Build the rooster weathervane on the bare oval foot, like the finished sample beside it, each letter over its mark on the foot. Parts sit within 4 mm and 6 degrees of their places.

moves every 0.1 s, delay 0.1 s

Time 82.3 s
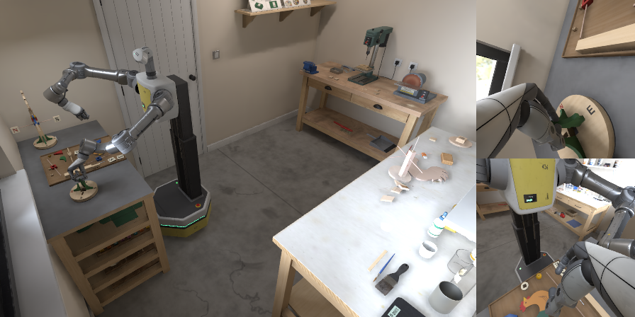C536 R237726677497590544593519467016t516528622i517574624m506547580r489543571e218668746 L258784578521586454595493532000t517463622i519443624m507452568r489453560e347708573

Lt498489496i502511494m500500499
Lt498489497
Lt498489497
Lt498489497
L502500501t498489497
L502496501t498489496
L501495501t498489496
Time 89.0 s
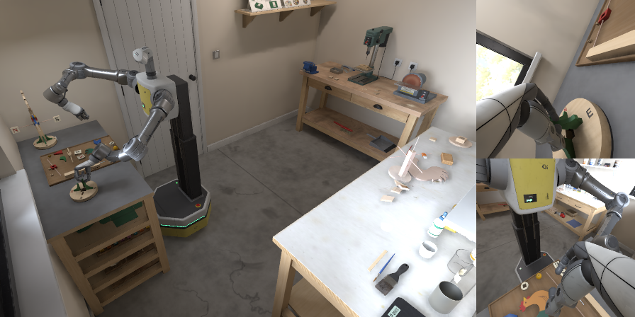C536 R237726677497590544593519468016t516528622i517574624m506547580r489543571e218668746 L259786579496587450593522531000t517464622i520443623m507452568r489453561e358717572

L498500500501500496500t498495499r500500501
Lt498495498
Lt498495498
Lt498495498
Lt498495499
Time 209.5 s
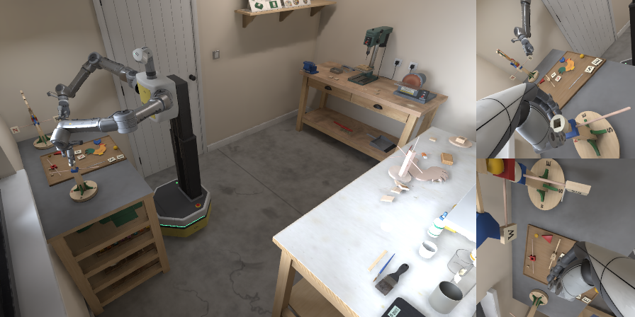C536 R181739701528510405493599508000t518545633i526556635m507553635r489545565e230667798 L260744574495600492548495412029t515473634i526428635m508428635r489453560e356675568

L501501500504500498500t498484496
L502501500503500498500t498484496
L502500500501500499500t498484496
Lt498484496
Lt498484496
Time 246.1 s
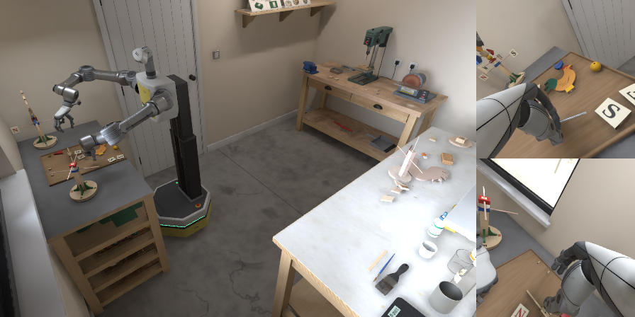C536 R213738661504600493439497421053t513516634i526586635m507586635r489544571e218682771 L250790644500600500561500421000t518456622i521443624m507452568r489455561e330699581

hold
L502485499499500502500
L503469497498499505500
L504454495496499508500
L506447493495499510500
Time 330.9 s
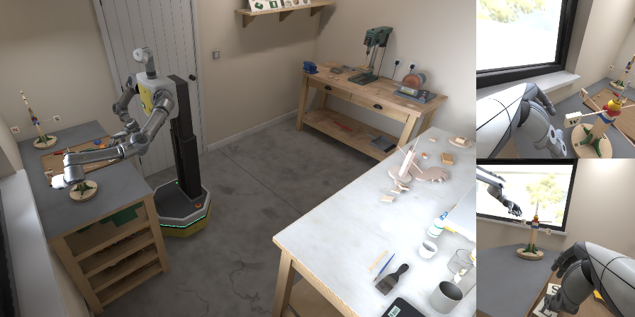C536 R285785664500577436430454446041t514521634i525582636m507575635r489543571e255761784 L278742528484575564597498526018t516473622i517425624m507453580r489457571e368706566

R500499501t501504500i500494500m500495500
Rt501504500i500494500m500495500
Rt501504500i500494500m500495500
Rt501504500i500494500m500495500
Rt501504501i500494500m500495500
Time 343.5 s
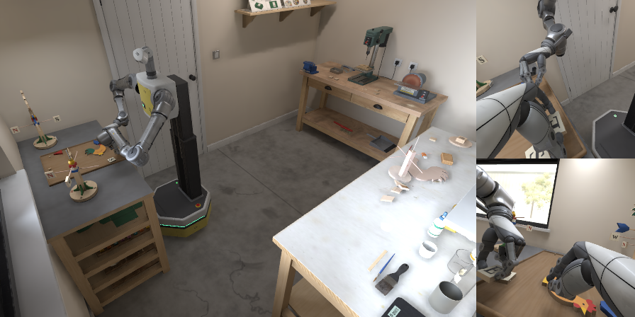C536 R258785694500577436430454446000t518545634i526555636m507553635r489545565e248726814 L284789668524596515554500416023t515478622i517423623m507453570r489455562e353740585

Lt501488497m500499498r500499499
R500499501 L500498499t501488497r500499499
R492499511 L494491491t501488497
R484499522 L486483481t501488498
R479499528 L479476472t501488498
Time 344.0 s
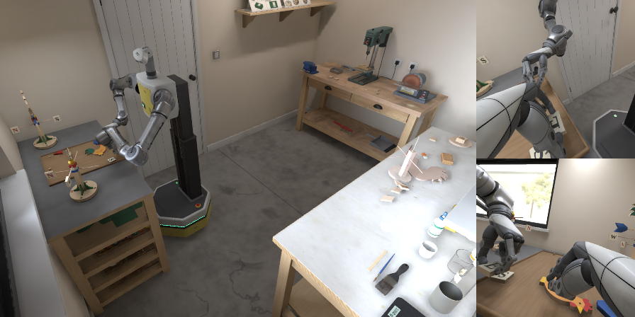C536 R255785698500577436430454446000t518545634i526555636m507553635r489545565e248720818 L281786664524596515554500416024t515477622i517423623m507452568r489454560e352737583

R480499526e499469511 L474471466500501501500t501488498
R488499516 L473469464500502505500t501488498
L475470466500502510500t501488498
R501499500 L482475470499504518500t501488498
R502499500 L487479476499505525500t501488498
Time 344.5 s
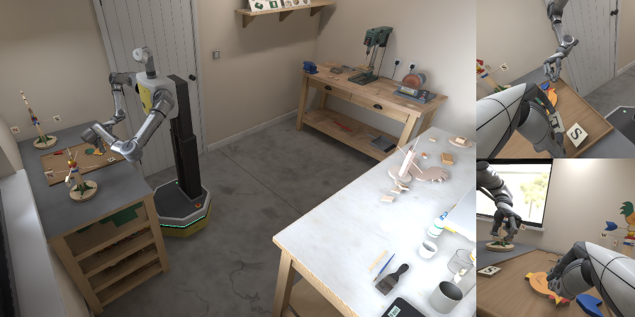C536 R249785705500577436430454446000t518545634i526555636m507553635r489545565e248712821 L267771647510598514550507414024t515477622i517423623m507452568r489454560e351727578

L491483480498505529500t501488498
L493485483497505529500t501488498
L493487484495504529500t501488497
L493488484494503529500t501488497
L493489485492503529500t501488498
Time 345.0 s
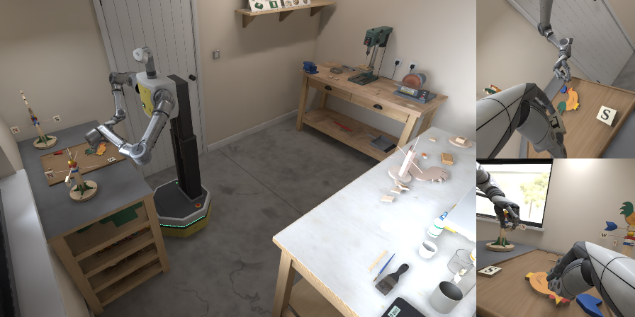C536 R249785705500577436430454446000t518545634i526555636m507553635r489545565e248712821 L259763636456589508532524408024t515477622i517423624m507452568r489454560e366731575

L494490485491502529500
L494490485490500529500
L494491484489499529500
L493491484488498528500
L492490483487497527500
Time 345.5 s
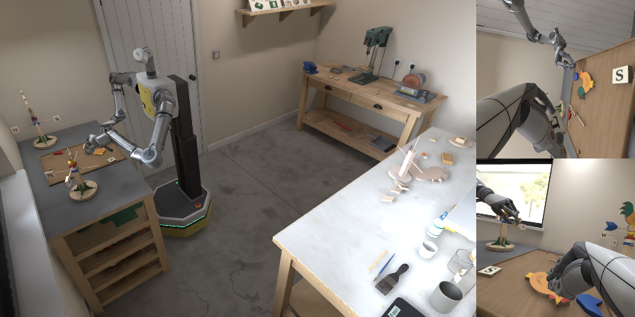C536 R249784705500577436430454446000t518545634i526555636m507553635r489545565e248712821 L254757628420560494521519404024t515477622i517423624m507452568r489454560e380740578

L491490480487496526500
L492491477487496523500
L496493475490496518500
L500496476493497512500
L502498485496498506500
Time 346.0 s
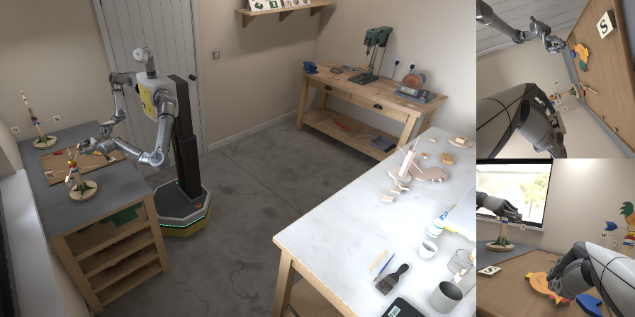C536 R249785705500577436430454446000t518545634i526555636m507553635r489545565e248712821 L250752616405526481522508403024t515477622i517423624m507452568r489454560e387745581

hold
L501499500
hold
hold
hold
L502500500
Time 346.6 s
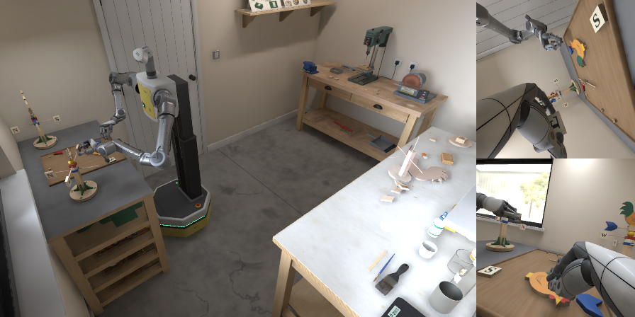C536 R249785705500577436430454446000t518545634i526555636m507553635r489545565e248712821 L250752614405524480523507403024t515477622i517423624m507452568r489454560e387745581

hold
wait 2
L503500498500500501500
L504500496
L504500497
hold
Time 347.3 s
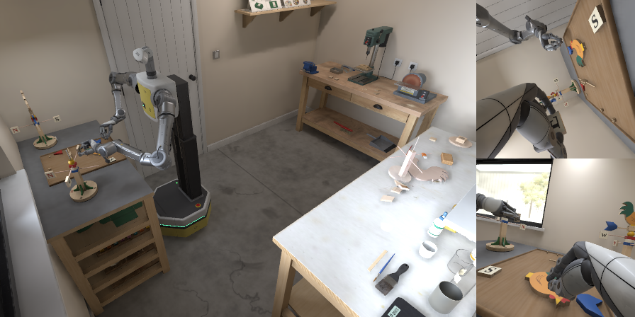C536 R249785705500577436430454446000t518545634i526555636m507553635r489545565e248712821 L251752613405524480523508403024t515477622i517423624m507452568r489454560e389744581

L502499499
L502499498
L502499497
L502499497
L502499497
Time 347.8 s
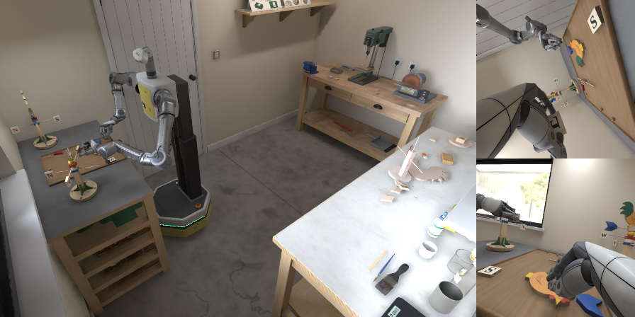C536 R249785705500577436430454446000t518545634i526555636m507553635r489545565e248712821 L251752612405524480523507403024t515477622i517423624m507452568r489454560e389743580

L502499497
hold
hold
hold
L500499503
L499499505
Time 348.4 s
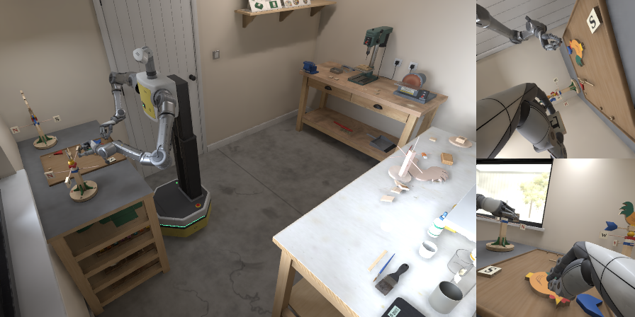C536 R249785705500577436430454446000t518545634i526555636m507553635r489545565e248712821 L251752611405524480523507403024t515477622i517423624m507452568r489454560e389742579

hold
hold
hold
hold
hold
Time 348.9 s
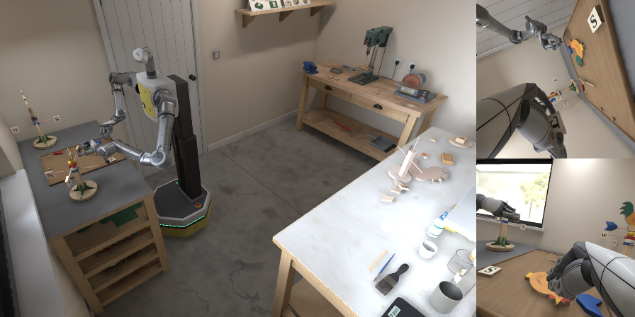C536 R249785705500577436430454446000t518545634i526555636m507553635r489545565e248712821 L250752613405524480523507403024t515477622i517423624m507452568r489454560e389743580

hold
L502498501
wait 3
L502499499
L502499498
L502499497
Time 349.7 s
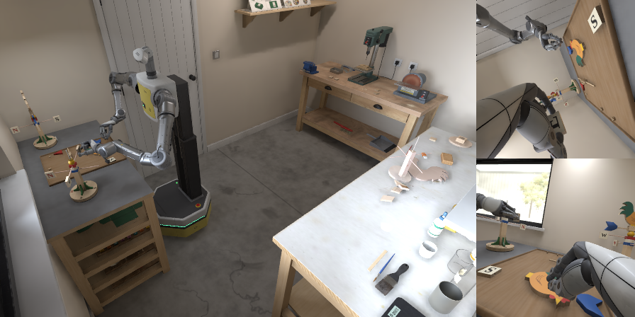C536 R249785705500577436430454446000t518545634i526555636m507553635r489545565e248712821 L251752612405524480523507403024t515477622i517423624m507452568r489454560e389743580

L502500497
L502500497
hold
hold
hold
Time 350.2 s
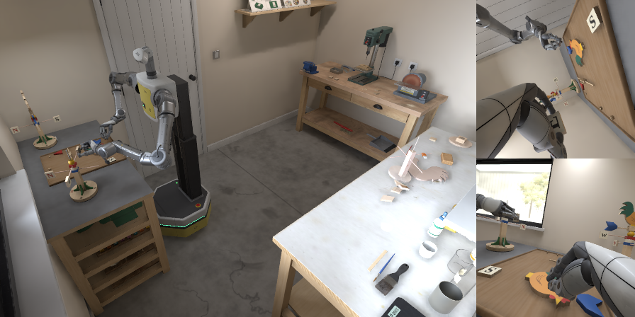C536 R249785705500577436430454446000t518545634i526555636m507553635r489545565e248712821 L251752611405524480523507403024t515477622i517423624m507452568r489454560e389742579

hold
L502500497499500500500
L503502493498500500500
L503502492497500500500
L503502493
L503502495498499499500
L503501496
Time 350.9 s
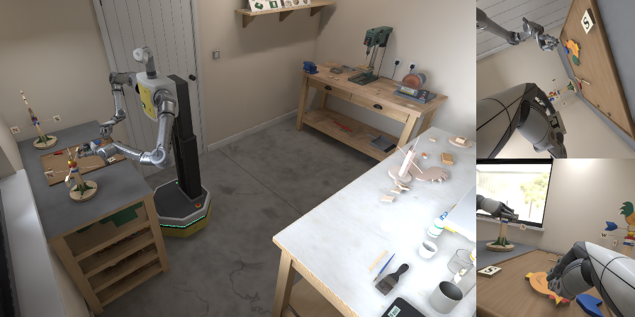C536 R249785705500577436430454446000t518545634i526555636m507553635r489545565e248712821 L252753608405523478523504403024t515477622i517423624m507452568r489454560e391739577

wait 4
Lt501494499i501506498
Lt500501500i500501500
Li500499500
hold
Lt500501500i500499500
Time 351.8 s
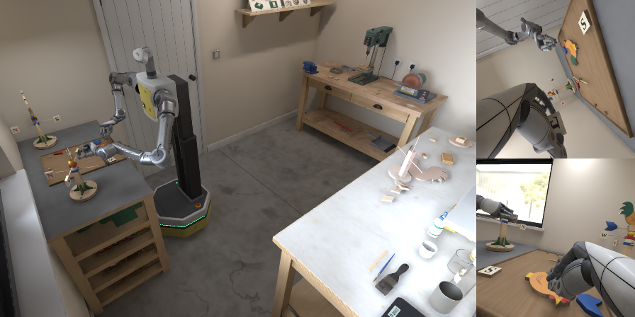C536 R249785705500577436430454446000t518545634i526555636m507553635r489545565e248712821 L252753607405524478524503403027t515479622i517421624m507452568r489454560e391738577

Li500499500
Lt499505502i499495501m500500501r500500501
Li499494502m500501506r500502505
Lt499503502m500502508r500501506
Lm500501508r500501506
L506498502t499502503i500497503m500500506r500501506
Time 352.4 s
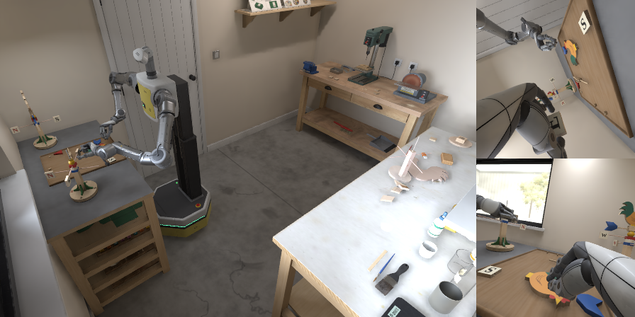C536 R249785705500577436430454446000t518545634i526555636m507553635r489545565e248712821 L252753607405524478524503403034t514484625i516415626m507453574r489455565e391738577

L515496504
L522497508499502498500t500498499i500501500m500500503r500501503
L526500514498505494500t501494497i501507497m500500501r500500501e513482491
L523507521497509488500t501498497i500501499m500500501r500500501e502469484
L517514526496512483500t500501500i500500501e486456478
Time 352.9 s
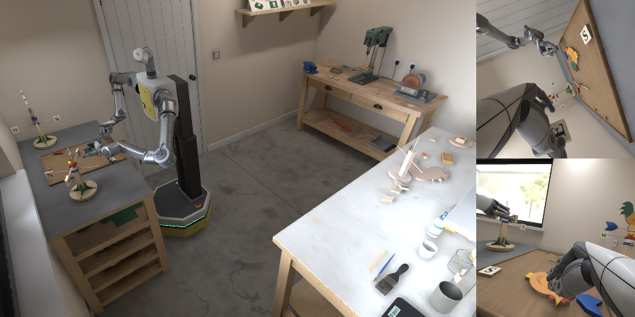C536 R249784705500577436430454446000t518545634i526555636m507553635r489545565e248712821 L262754613407531483517499401029t514481624i517417626m507453580r489456571e397733574

L511517527495514479500t500497501i500504500m500500499r500500499e470447476
L508518526494515477500t500490500i501511498m500500496r500500497e460449480
L506517525494516475500t500488498i501512497r500500497
L506517524494516475500t499504499i499495500m500500502r500500501
L505515524494516475500t499507498i499492498r500500503
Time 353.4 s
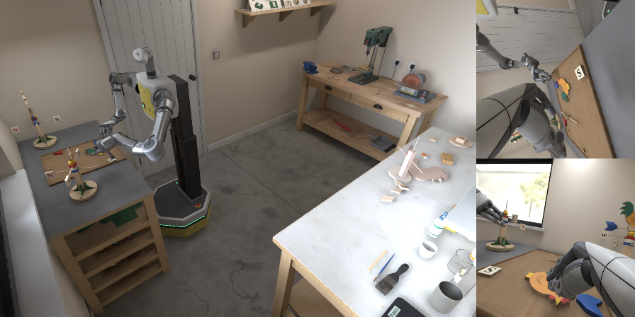C536 R249785705500577436430454446000t518545634i526555636m507553635r489545565e248712821 L267765627424565501488487402019t515474624i517425625m507453577r489456569e378711566

L503515524494516475500t499508500i499491500
L502516524493516475500
L501517525493515475500
L502518525493515475500t500501500
L502518526493515475500
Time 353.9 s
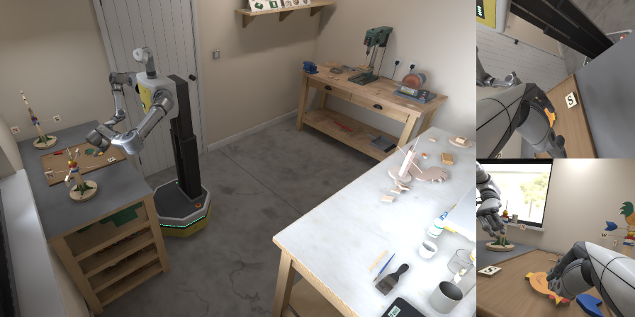C536 R249785705500577436430454446000t518545634i526555636m507553635r489545565e248712821 L269776640460591508456488411031t514482624i516416625m507453580r489456572e348705572

L502520528492514477500
L502522530492514478500
L503522529493512481500
L504520527495510484500
L504515519497506490500
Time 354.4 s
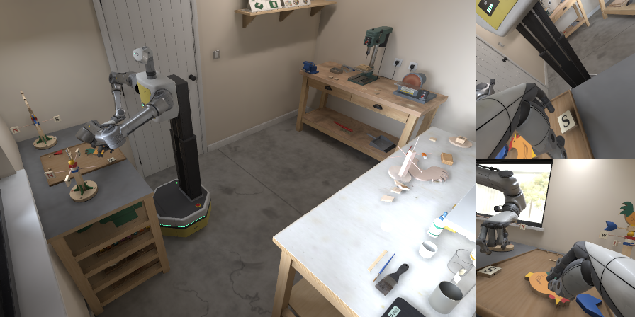C536 R249785706500577436430454446000t518545634i526555636m507553635r489545565e248712821 L272788654497600501434499425031t514482624i516416625m507453580r489456572e322709590

L503507509
hold
hold
L501499500500500500500
hold
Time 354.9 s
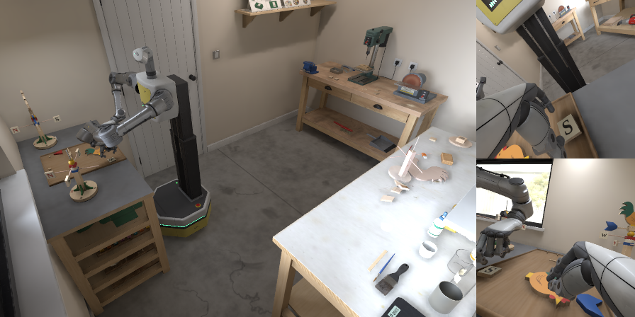C536 R249784705500577436430454446000t518545634i526555636m507553635r489545565e248712821 L272790656500600500433500426031t514482624i516416625m507453580r489456572e319711593

hold
hold
L502508500e498502503
L503517500
L502519501
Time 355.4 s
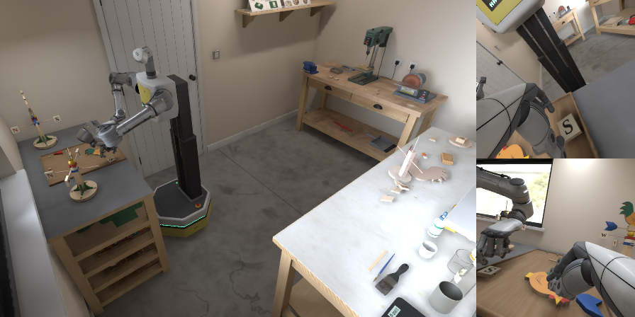C536 R249784705500577436430454446000t518545634i526555636m507553635r489545565e248712821 L272793656501600500433501426032t514482624i516416625m507453580r489456572e318712594

L502516500
L502512500499500501500
L502509500
L501506500
L501504500
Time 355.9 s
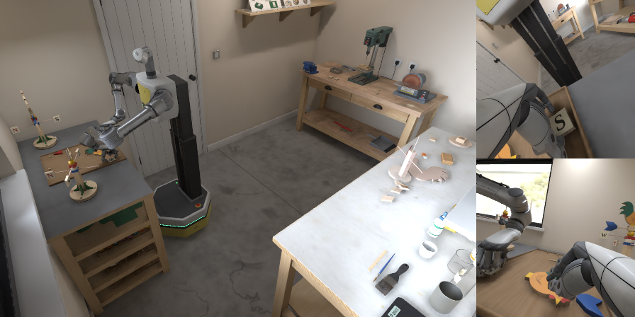C536 R249785705500577436430454446000t518545634i526555636m507553635r489545565e248712821 L272800656500600499433500426032t514482624i516416625m507453580r489456572e319716596

L501502500
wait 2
Lt500499499i500502499
Lt500498500i500502500
Lt500494500i501506499m500500498r500500498
Lt501490499i502510498m500500496r500500497
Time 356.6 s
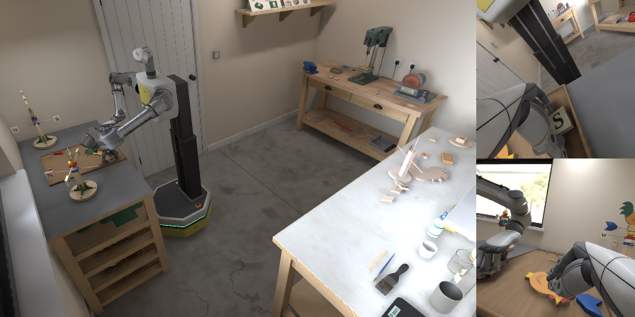C536 R249785705500577436430454446000t518545634i526555636m507553635r489545565e248712821 L272801656500600499433500426028t515480623i516419624m507453580r489456571e319717596

Lt500501500i500498500m500500501r500500501
Lt500503499i500497500m500500502r500500502
Li499497499
hold
L502500500
hold
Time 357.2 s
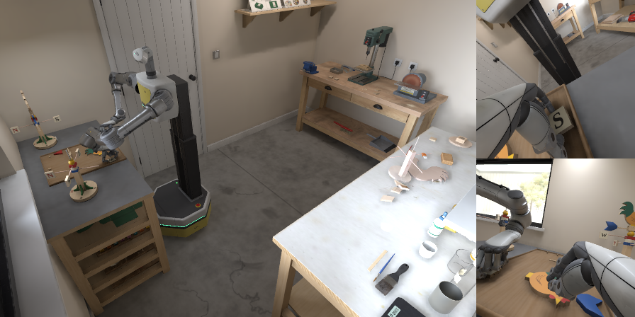C536 R249785705500577436430454446000t518545634i526555636m507553635r489545565e248712821 L272801656500600499433500426029t515481622i516418623m507453580r489456572e319717596

L501500500t500498500i500501501
Lt501495500i501505501
hold
Lt501496500i501505500
Lt500497499i500504498m500500499r500500499
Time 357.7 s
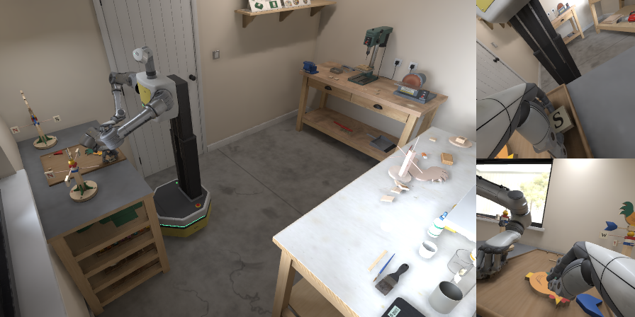C536 R249785706500577436430454446000t518545634i526555636m507553635r489545565e248712821 L272801657500600500433500426025t515478622i517420624m507453580r489456572e319717596

Lt500493498i501508497m500500497r500500497
Lt501488497i502512496m500500496
L502496500t501489498r500500497
L502493500t501488498i502512497m500500497r500500497
L501487500t500488498i501512497m500500497r500500497
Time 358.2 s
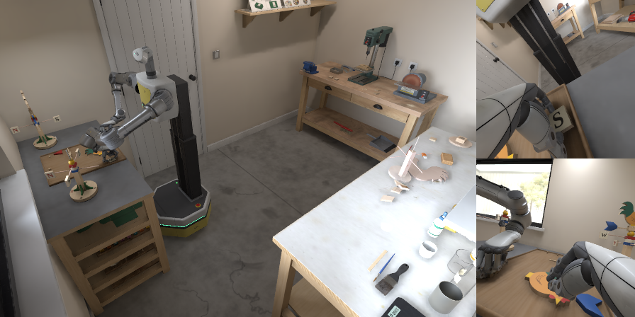C536 R249785705500577436430454446000t518545634i526555636m507553635r489545565e248712821 L272800656500600499433500426023t515477622i518422623m507453576r489456567e319716596

L501481500t501488498m500500497r500500497
L501476499t501488498m500500497r500499497e499485495
L502476499t501488498m500500497r500499497e497483496
L502484500t501488497m500500497r500499497e498489498
Lt501488497m500500497r500499497
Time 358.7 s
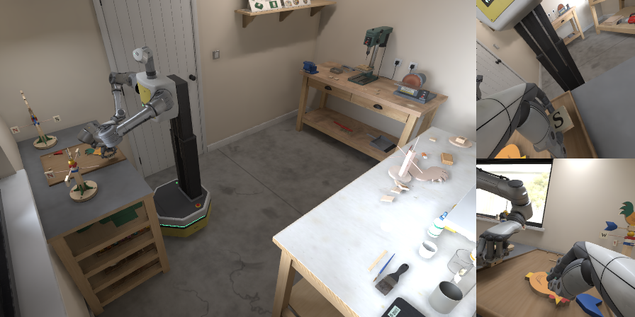C536 R249785705500577436430454446000t518545634i526555636m507553635r489545565e248712821 L272790656500600499433499426023t515477622i517422623m507453571r489455563e319709593

Lt501488497m500499498
Lt501488498m500499498r500499499
R503498498 L501497500t501488498m500499499r500499499
R509494488t499498500i500502500m500504500r500499502 L501485500t501488498
R516489475t498491501i500509501m500512501r500499505 L501471498t501488497
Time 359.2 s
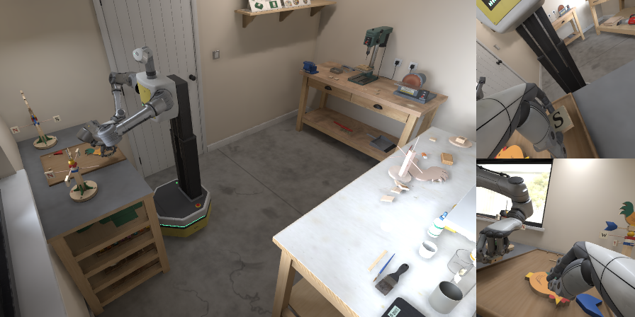C536 R249784705500577436430454446000t518545634i526555636m507553635r489545565e248713820 L272789657500600499433500426023t515476622i517422623m507452568r489454560e319708593

R523483463t498486501i501513501m500514501r500499506e494531480 L500459490t501488497
R528479455i499513500m500513501e491539470 L499454481t501488497
R531478451m500507500e490545461 L497454470t501489498
R532478450499500502500i499503499e492549452 L496458462t501489498
R533478450498500507500t500499500e495552444 L494461457500498499500t501489498
